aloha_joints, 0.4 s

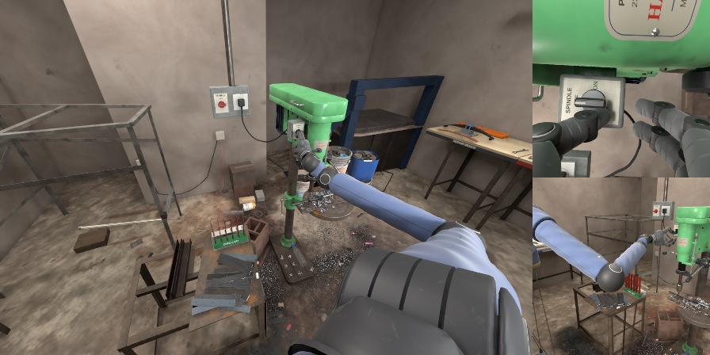R joints -24 62 25 108 16 -42 -123, 721 -913 670, 78 -63 -1, 0 1 -100, 28, tips 0 -25 176, 15 25 178, -15 25 178. Torso joints 826. Base. Head -45 32. Camera 116 -74 1083, 60 -60 -53, -71 -71 0
[-0.414, 1.087, 0.439, 1.883, 0.284, -0.726, -2.152, 0.19, 0.000, -0.025, 0.176, 0.015, 0.025, 0.178, -0.015, 0.025, 0.178, 0.826, 0.000, 0.000, 0.000, -0.786, 0.558]

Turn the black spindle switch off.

[-0.418, 1.084, 0.445, 1.887, 0.281, -0.728, -2.151, 0.18, 0.000, -0.025, 0.176, 0.015, 0.026, 0.178, -0.015, 0.025, 0.178, 0.826, 0.000, 0.000, 0.000, -0.784, 0.557]
